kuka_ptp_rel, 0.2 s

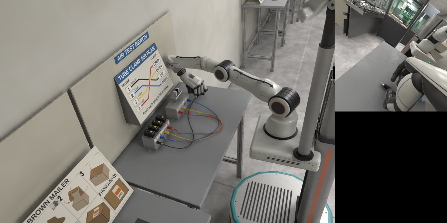R joints 20 72 32 -75 151 102, 626 -285 17, -4 -5 -100, -100 9 4, 13, tips 24 42 155, 25 92 157, 9 62 105, -14 57 94, -31 56 84. Torso joints 525. Base. Camera 26 1228 1122, 39 -70 -60, -91 -40 -13

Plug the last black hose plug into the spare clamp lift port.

PTP_REL {A1 -0.15, A2 0.76, A3 -0.44, A4 1.53, A5 -1.74, A6 1.16}
GRIP(10.7)
SET_thumb({thumb_x 0.0, thumb_y 1.9, thumb_z -1.0})
SET_index({index_x 0.1, index_y -3.0, index_z -0.7})
